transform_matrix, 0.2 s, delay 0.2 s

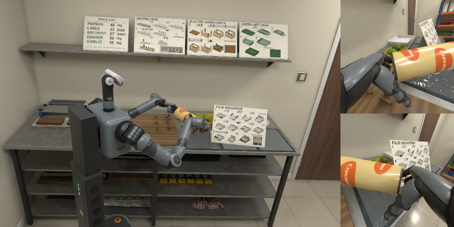R 724 -122 163, 16 50 -85, 99 -12 12, 66, tips 17 -13 122, 28 96 126, 6 44 75, -13 40 67. L 720 165 163, 14 -51 -85, -99 -11 -9, 72, tips 17 13 122, 29 -107 123, 6 -44 75, -13 -40 67. Base. Camera -607 -1311 1131, 59 68 -43, 77 -63 6
right matrix: 0.040 0.986 0.161 0.724 0.856 -0.117 0.503 -0.122 0.515 0.118 -0.849 0.163; gripper: 0.066; thumb: 0.017 -0.013 0.122; index: 0.028 0.096 0.126; middle: 0.006 0.044 0.075; ring: -0.013 0.040 0.067
left matrix: 0.048 -0.989 0.138 0.720 -0.854 -0.112 -0.508 0.165 0.518 -0.094 -0.850 0.163; gripper: 0.072; thumb: 0.017 0.013 0.122; index: 0.029 -0.107 0.123; middle: 0.006 -0.044 0.075; ring: -0.013 -0.040 0.067
base: 0.000 0.000 0.000

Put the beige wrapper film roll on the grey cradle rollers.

right matrix: 0.027 0.986 0.167 0.723 0.859 -0.108 0.500 -0.120 0.511 0.130 -0.850 0.167; thumb: 0.017 -0.012 0.122; index: 0.028 0.096 0.127; ring: -0.013 0.041 0.067
left matrix: 0.037 -0.989 0.144 0.718 -0.858 -0.105 -0.503 0.163 0.513 -0.105 -0.852 0.166; gripper: 0.073; index: 0.030 -0.112 0.121
base: 0.000 0.000 -0.036
